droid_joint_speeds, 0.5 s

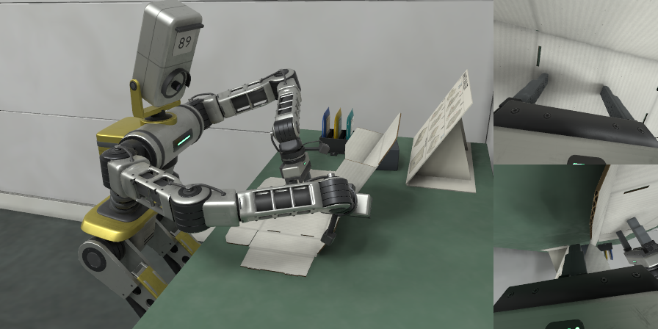R joints 89 31 -82 54 -46 72 -73, 602 -104 81, 7 81 -59, -100 5 -5, 0. L joints 109 23 -106 105 -90 76 -98, 452 49 17, 27 0 -96, 1 -100 0, 100. Torso joints 228. Base. Camera 750 -1189 661, -33 86 -39, 94 34 -4

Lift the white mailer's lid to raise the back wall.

[0.08, 0.47, -0.14, 0.98, -0.10, -0.19, 0.40, 1.00, -0.01, 0.00, -0.01, -0.01, -0.01, -0.01, 0.00, 0.09, 0.004, 0.000, 0.000, 0.000]
